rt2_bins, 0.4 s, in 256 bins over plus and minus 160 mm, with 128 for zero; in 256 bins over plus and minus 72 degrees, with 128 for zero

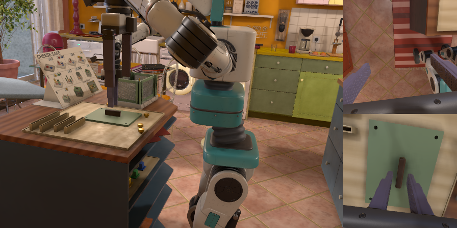R 501 -119 936, 0 0 -100, -10 -99 0, 30. L 310 370 1170, 0 0 -100, 0 -100 0, 128. Base. Camera 38 1182 1356, 14 -94 -32, -98 -16 5

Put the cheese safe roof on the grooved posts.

0 128 128 124 128 128 128 194 128 128 128 128 128 128 0 128 128 128
